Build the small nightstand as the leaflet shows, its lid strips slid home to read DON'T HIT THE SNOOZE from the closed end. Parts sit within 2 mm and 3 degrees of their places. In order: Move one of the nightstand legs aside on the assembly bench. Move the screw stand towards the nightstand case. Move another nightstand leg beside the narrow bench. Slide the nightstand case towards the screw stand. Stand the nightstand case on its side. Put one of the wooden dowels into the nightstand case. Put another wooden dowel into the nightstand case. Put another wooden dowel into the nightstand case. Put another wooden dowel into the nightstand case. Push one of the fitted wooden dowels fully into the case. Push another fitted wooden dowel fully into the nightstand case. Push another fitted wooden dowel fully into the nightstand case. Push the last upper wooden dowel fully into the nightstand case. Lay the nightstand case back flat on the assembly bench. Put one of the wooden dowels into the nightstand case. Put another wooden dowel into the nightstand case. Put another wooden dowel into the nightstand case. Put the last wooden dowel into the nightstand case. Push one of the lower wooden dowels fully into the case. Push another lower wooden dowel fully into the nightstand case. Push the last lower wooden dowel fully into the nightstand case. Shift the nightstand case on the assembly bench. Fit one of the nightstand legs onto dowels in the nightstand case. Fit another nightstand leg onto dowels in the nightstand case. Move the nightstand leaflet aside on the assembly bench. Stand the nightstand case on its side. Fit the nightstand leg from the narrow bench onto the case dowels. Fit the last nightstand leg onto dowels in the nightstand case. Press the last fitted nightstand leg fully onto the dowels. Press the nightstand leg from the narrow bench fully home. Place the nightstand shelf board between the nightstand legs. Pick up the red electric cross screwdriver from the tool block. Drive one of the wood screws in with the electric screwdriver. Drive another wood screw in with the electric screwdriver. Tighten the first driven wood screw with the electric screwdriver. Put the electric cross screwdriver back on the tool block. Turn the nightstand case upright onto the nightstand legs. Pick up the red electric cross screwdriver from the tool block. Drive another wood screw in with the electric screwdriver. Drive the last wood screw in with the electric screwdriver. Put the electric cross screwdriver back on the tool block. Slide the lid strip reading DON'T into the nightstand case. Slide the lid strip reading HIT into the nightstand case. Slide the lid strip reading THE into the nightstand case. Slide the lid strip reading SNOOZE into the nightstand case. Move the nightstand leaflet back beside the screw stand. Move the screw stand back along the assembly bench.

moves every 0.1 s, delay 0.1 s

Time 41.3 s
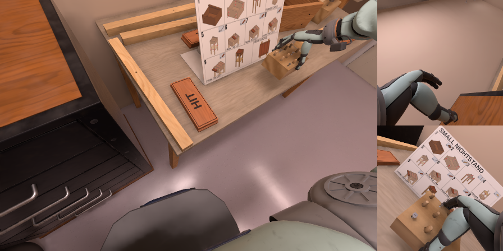C565 R596587361494600496443500582080t513486601i518589604m504583606e621526274 L403533309497571571503571429064t513499604i518422605m503422606e373520194 E481547

R505535517i500483504m500488500
R500529508500501499500
R498521502
R498513499
R499508498
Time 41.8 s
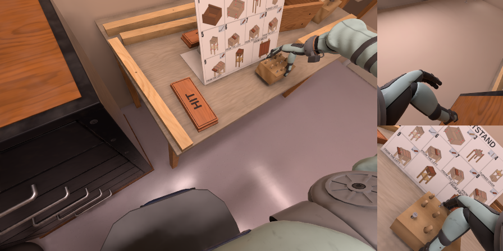C565 R600605369494600495446501584080t513485601i518589604m504583606e619544282 L403533309497571571503571429064t513499604i518422605m503422606e373519194 E481547

R499502498
hold
hold
R499498499
R499499499t499508502i499487503m500491500
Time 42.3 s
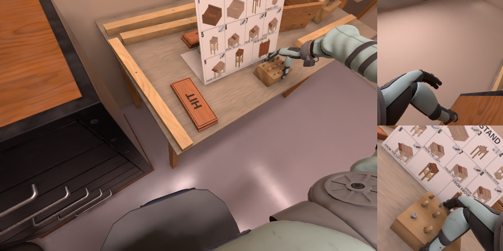C565 R600608370494600495445501584080t513485601i518589604m504583606e619545283 L403533309497571571503571429064t513499604i518422605m503422606e373520194 E481547

Rt500503500i500496501m500497500
Rt500499500i500501500m500501500
Rt500499499i500502499m500501500
Rt500498499i500502499m500502500
Rt498498499i500502499
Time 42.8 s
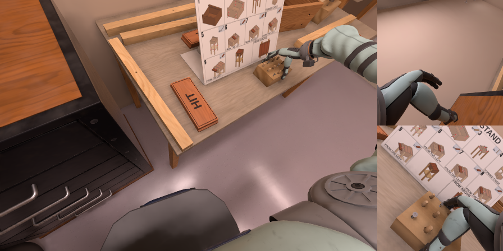C565 R600608370494600495445500584080t513483600i519591603m503585606e619545283 L403533309497571571503571429064t513499604i518422605m503422606e373520194 E481547

Rt499496498i500506496m500507498
Rt500491494i500510493m500516492
Rt500493495
Rt499497497i499506496
Rt500501501m500504498
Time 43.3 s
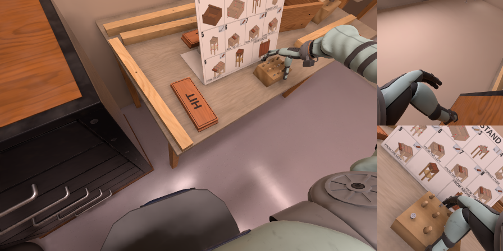C565 R600608370494600495445501584080t512475595i519600597m503599600e619545283 L403533309497571571503571429064t513499604i518422605m503422606e373520194 E481547

Rt501502501
hold
hold
R500497499
R500493499
R501487499
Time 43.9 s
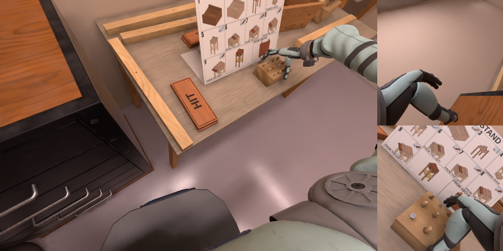C565 R600608370494600495445501584080t513476595i518602596m503603598e619545283 L403533309497571571503571429064t513499604i518422605m503422606e373520194 E481547

R501480499
R501475500
R501473500
R501475499
R501484499
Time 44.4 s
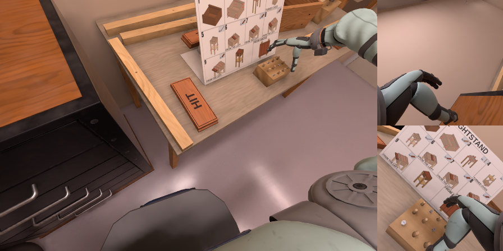C565 R600597370494600495445501584080t513476595i518602596m503603598e619541282 L403533309497571571503571429064t513499604i518422605m503422606e373520194 E481547

hold
hold
hold
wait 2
R499498498
hold
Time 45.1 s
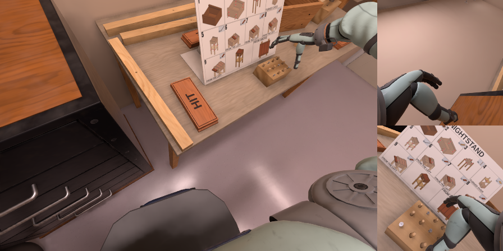C565 R600594370494600495445501584080t513476595i518602596m503603598e619539282 L403533309497571571503571429064t513499604i518422605m503422606e373520194 E481547

R499498499
hold
hold
hold
L500484498
L500469498
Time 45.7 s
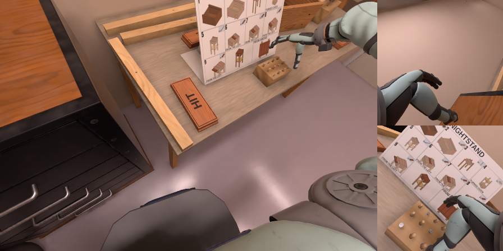C565 R600594370494600495445501584080t513476595i518602596m503603598e619539282 L403532309497571570503571429064t513499604i518422605m503422606e373519194 E481547

L499459499
L499454499
L500451498
L500451498
L499451499
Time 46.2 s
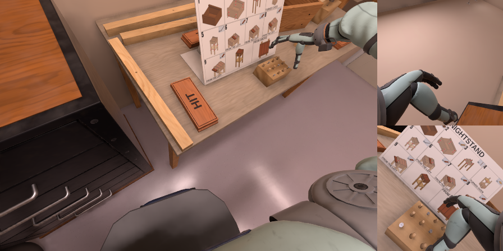C565 R600594370494600495445501584080t513476595i518602596m503603598e619539282 L403512309497571570503570429064t513499604i518422605m503422606e372521199 E481547

L499451499
L500451499
L500454498
L500461498
L500471499
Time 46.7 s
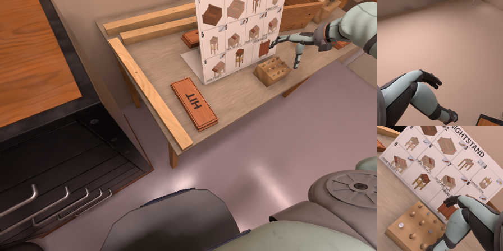C565 R600594370494600495445501584080t513476595i518602596m503603598e619539282 L403486309497571570503570429064t513499604i518422605m503422606e372520216 E481547

L500484499
L500494498
hold
hold
R492488495499502503500
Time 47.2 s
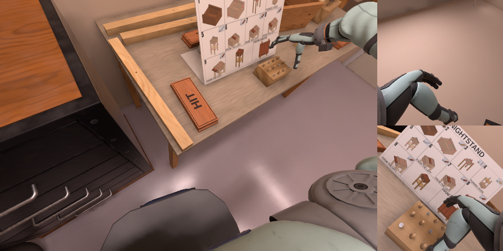C565 R600594370494600495445501584080t513476595i518602596m503603598e619539282 L403478309497571570503571429064t513499604i518422605m503422606e374517221 E481547

R483477491498504505500
R478469489497505506500
R475465487497506508500
R473464487496506509500
R473464487496506509500
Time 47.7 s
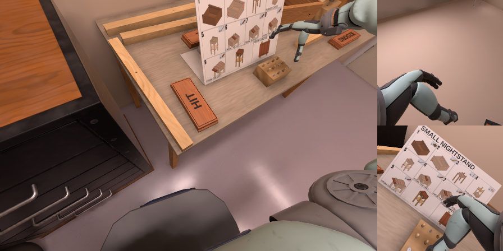C565 R589581365483598492453499588080t513476595i518602596m503603598e621531278 L403478309497571571503571429064t513499604i518422605m503422606e374517221 E481547

R473464487496506509500
R474464487496507508500
R474465487496507508500
R475467487496506508500
R480472489497504507500
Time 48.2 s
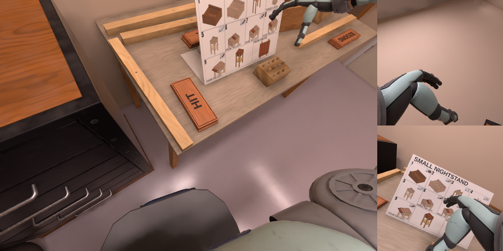C565 R573560358465593487466500594080t513476595i518602596m503603598e620521272 L403478309497571571503571429064t513499604i518422605m503422606e374517221 E481547

R485478492498503506500
R492488495
R498495498500501501500
hold
hold
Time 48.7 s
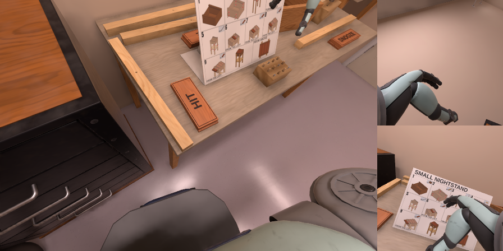C565 R569555357460591487469500595080t513476595i518602596m503603598e620519271 L403478309497571571503571429064t513499604i518422605m503422606e374517221 E481547

R500499498
B500497501
B501492501
B503486502
B504481504
B504475505
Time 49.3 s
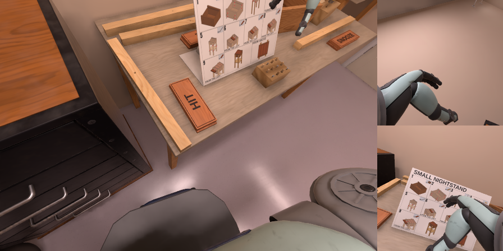C565 R569555357460591487469500595080t513476595i518602596m503603598e622519273 L403478309497571571504571429064t513499604i518422605m503422606e376517222 E481547

L502498500 B505470505
B506465506
B507460507
B508455508
B509451509
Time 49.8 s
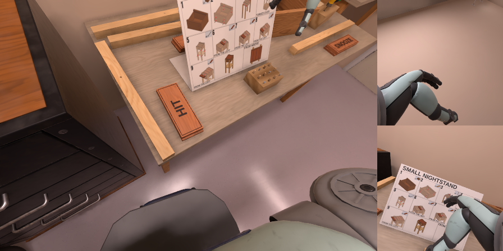C565 R569555357460591487469500595080t513476595i518602596m503603598e623519273 L403478309497571571504571429064t513499604i518422605m503422606e377517222 E481547

B509447510
B510443511
B511440511
B511437511
B511434512
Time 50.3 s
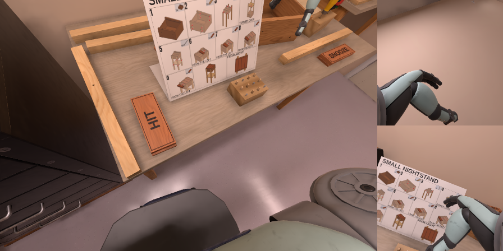C565 R569555357460591487469500595080t513476595i518602596m503603598e623519274 L403478309497571571503571429064t513499604i518422605m503422606e377517222 E481547

B512433512
B512431512
B513429513
B513429514
B513429513
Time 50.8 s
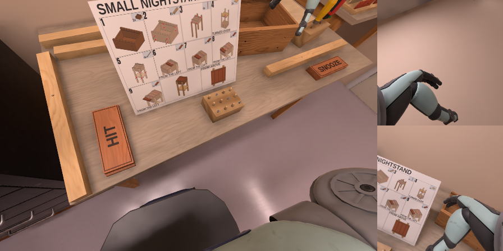C565 R569555357460591487469500595080t513476595i518602596m503603598e620519272 L403478309497571571503571429064t513499604i518422605m503422606e374517221 E481547

B513428513
B513428513
B512430513
B512431512
B512433512
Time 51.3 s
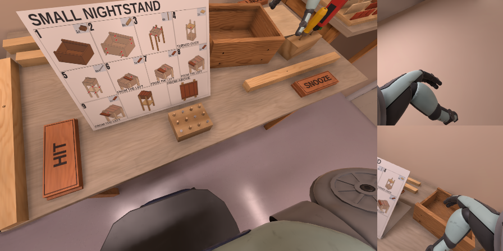C565 R569555357460591487469500595080t513476595i518602596m503603598e620519271 L403478309497571571503571429064t513499604i518422605m503422606e374517221 E481547

B512435512
B511438511
B510441511
B510445510
B509449509
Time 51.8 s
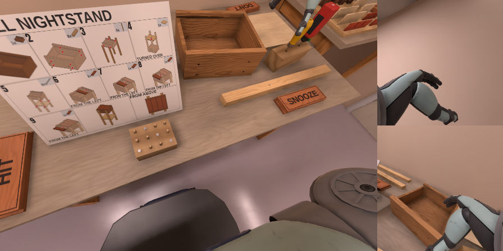C565 R569555356460591487469500595080t513476595i518602596m503603598e620519271 L403478309497571571503571429064t513499604i518422605m503422606e374517221 E481547

B508452509
B508456508
B507462507
B506467506
B505472505
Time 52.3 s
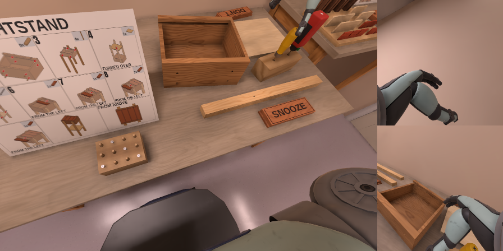C565 R568555356460591487469500595080t513476595i518602596m503603598e619519271 L403478309497571571503571429064t513499604i518422605m503422606e373517221 E481547

B504477504
B503482504
B502488503
B501494501
hold
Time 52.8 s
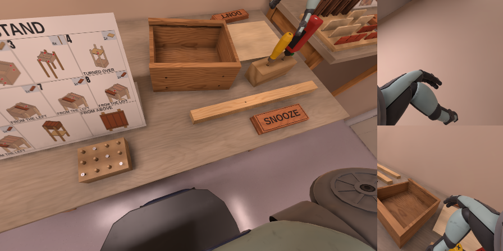C565 R568555356460591487469500595080t513476595i518602596m503603598e620519271 L403478309497571571503571429064t513499604i518422605m503422606e373517221 E481547

hold
hold
hold
hold
Ri500499501
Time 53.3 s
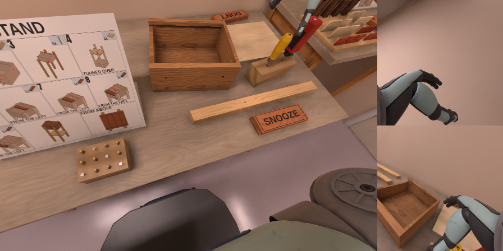C565 R569555357460591487469500595080t513476595i518602596m503603598e620519271 L403478309497571571503571429064t513499604i518422605m503422606e374517221 E481547

Rt500503502i500497503m500498501
Rt501507505i500492506m500494504
Rt499511507i500489507m500490506
Rt499510506i500490505m500489506
Rt501507503
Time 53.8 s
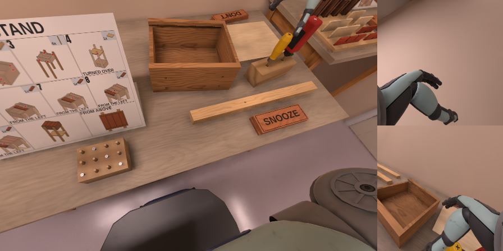C565 R569555357460591487469500595080t513483600i518596601m503597601e620519271 L403478309497571571503571429064t513499604i518422605m503422606e374517221 E481547

Rt501503501
hold
hold
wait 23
R495504501499496502500t500509501i500492501m500496500
R490509503497491503500t500510501i500491501m500490500
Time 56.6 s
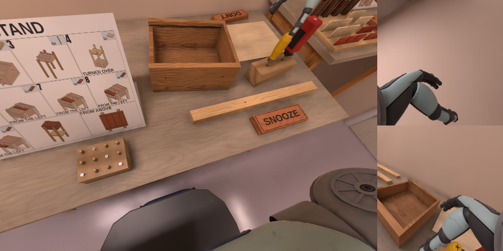C565 R569555357460591487469500595080t513489603i517589604m503590605e620519271 L403478309497571571503571429064t513499604i518422605m503422606e374517221 E481547

R491512501496488505500t500509501i500492501m500489500
R494511496495487506500t500505500i500495500m500495500
R500507490496490505500t500504500i500497500
R504504486498494504500t500501500m500498500
R506502484499496503500
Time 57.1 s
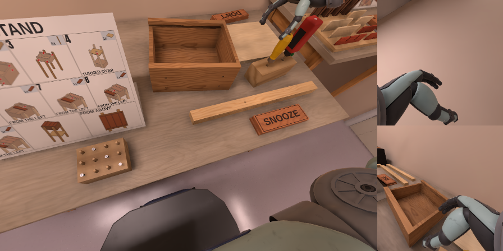C565 R565561355456586472451503587065t513501604i517578605m504580605e620528278 L403478309497571571503571429064t513499604i518422605m503422606e374517221 E481547

R504503485499495503500e503503496
R506504485498496503500e507517494
R511505484e509515489
R513506482499500501500e510513486
R511506479500500501500
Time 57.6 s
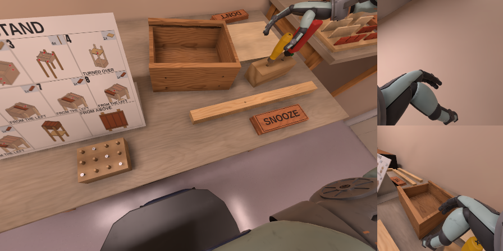C565 R569563348454583467445502584064t513501604i517577605m504578605e623529273 L403478309497571571503571429064t513499604i518422605m503422606e374517221 E481547

R511506479500501502500
R514512478501503500500
R518523475502505498500
R519533476503508496500
R515538482503509495500
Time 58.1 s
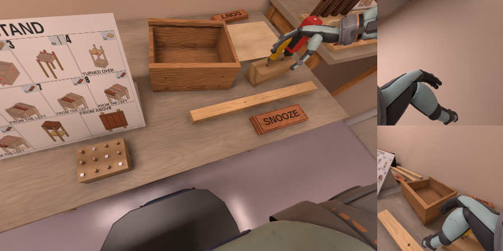C565 R576571337452583471449501586064t513501604i517577605m504578605e630545260 L403478309497571571503571429064t513499604i518422605m503422606e374517221 E481547

R511541489503509494500
R507543494503509493500
R504539498503508494500
R502530500502506495500
R501518500502503496500
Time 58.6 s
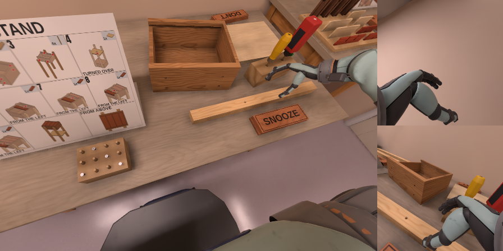C565 R582595333458589484465500594064t513501604i517577605m504578605e632557248 L403478309497571571503571429064t513499604i518422605m503422606e374517221 E481547

R500506499501501498500
hold
hold
hold
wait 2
R495510497
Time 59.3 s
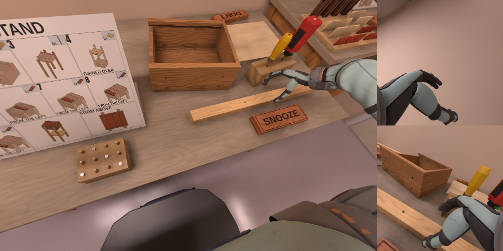C565 R583600333460591486468500595064t513501604i517577605m504578605e632558248 L403478309497571571503571429064t513499604i518422605m503422606e374517221 E481547

R490522496
R490522496
R491517496
R493513496
R495510497
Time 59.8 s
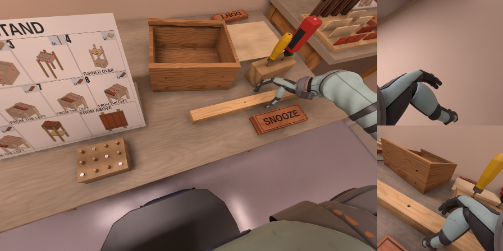C565 R579609332460591486468500595064t513501604i517577605m504578605e631562248 L403478309497571571503571429064t513499604i518422605m503422606e374517221 E481547

R497504498
hold
hold
Rt499504500i500496500m500497500
Rt499506500i500494500m500495500
Rt500506500i500494500m500495500
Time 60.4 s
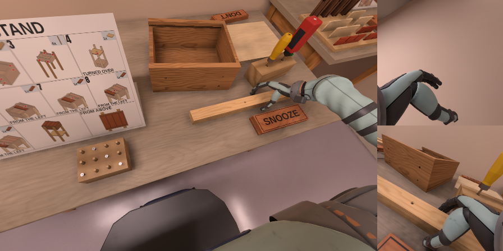C565 R577612331460591486468500595060t513502604i517575605m504576605e631564248 L403478309497571571503571429064t513499604i518422605m503422606e374517221 E481547

Rt500506500i500494500m500495500
Rt500505500i500495500m500495500
Rt500505500i500495500m500495500
R500499499t500505500i500495500m500495500
Rt500504500i500495500m500495500
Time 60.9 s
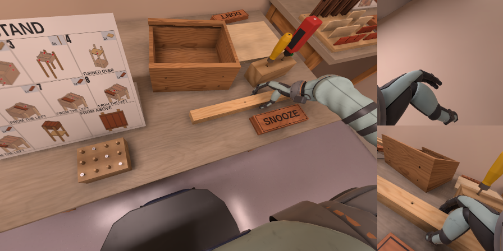C565 R577612331460591486468500595044t513511604i517567605m504568605e631564248 L403478309497571571503571429064t513499604i518422605m503422606e374517221 E481547

Rt500504500i500495500m500495500
Rt500499500i500495500m500495500
Ri500501500m500495500
Rt500506500i500497500m500499500
Rt501521497i500489498m500496499
Rt503532491i500481495m500492497
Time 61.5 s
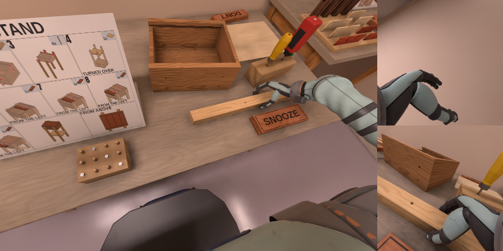C565 R577612331460591486468500595038t513512604i517563605m504562605e631564248 L403478309497571571503571429064t513499604i518422605m503422606e374517221 E481547

Rt503534488i500479493m500490496
Rt503534488i499477493m500487496
hold
hold
R500498499
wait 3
R501498500
hold
